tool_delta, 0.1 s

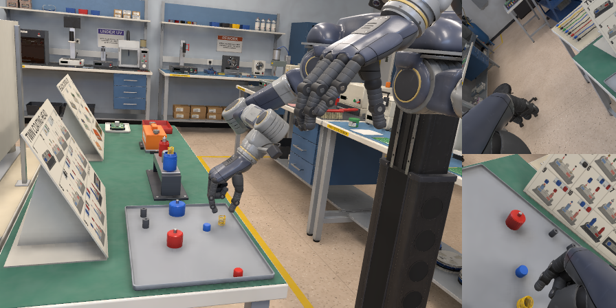R 13 403 982, 0 100 0, -96 0 -28, 16, tips 15 25 125, 15 68 126, 7 44 74, -10 41 66, -21 39 59. L 155 88 551, 0 100 0, 96 0 27, 96, tips 15 12 123, 21 -106 124, 4 -106 125, -13 -107 122, -28 -104 102. Base. Camera 1314, 2 26 97, 100 -8 0

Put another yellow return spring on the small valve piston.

R499500515500500500500t500500500i500500500m500500500r500500500l500500500 L500500500500500500500 B500500500
